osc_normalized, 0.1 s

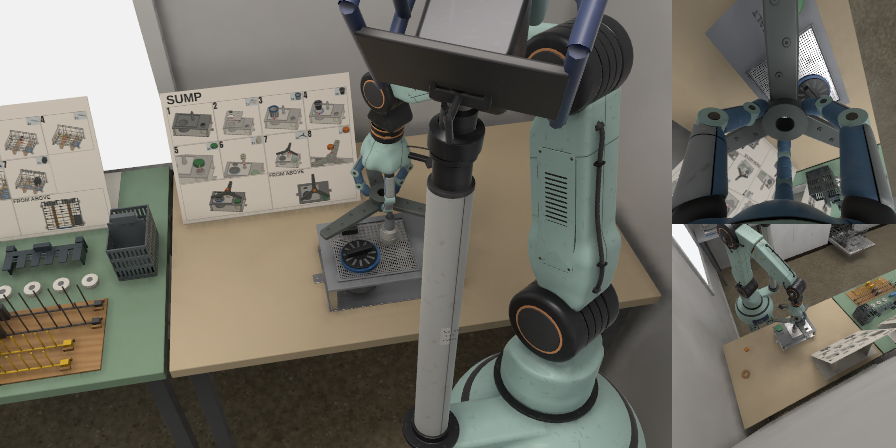R 332 191 211, 0 1 -100, -46 89 1, 45, tips 0 -29 146, 26 16 146, -27 16 146. Base. Camera -504 406 1066, 67 -10 -74, -17 -99 -2

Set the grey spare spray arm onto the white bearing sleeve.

[0.000, -0.018, -0.032, 0.000, 0.000, 0.000, 0.58, 0.000, 0.000, 0.000, 0.000, 0.000, 0.000, 0.000, 0.000, 0.000, 0.000, 0.000, 0.000]
